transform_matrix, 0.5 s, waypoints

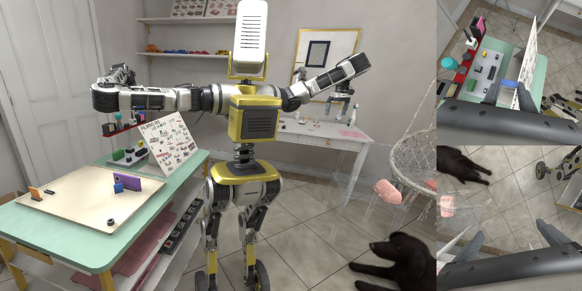R 192 -649 338, 0 0 -100, 0 100 0, 110. L 351 454 356, 52 -26 -81, -44 -90 0, 35. Base. Camera -748 322 560, 90 -24 -37, -25 -97 4
right matrix: -1.000 0.000 0.000 0.192 0.000 1.000 0.000 -0.649 0.000 0.000 -1.000 0.338; gripper: 0.110
left matrix: 0.730 -0.441 0.522 0.351 -0.357 -0.898 -0.258 0.454 0.582 0.002 -0.813 0.356; gripper: 0.035
base: 0.000 0.000 0.000

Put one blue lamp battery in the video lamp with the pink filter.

left matrix: 0.796 0.194 0.573 0.476 0.158 -0.981 0.113 0.475 0.584 0.001 -0.812 0.356; gripper: 0.000
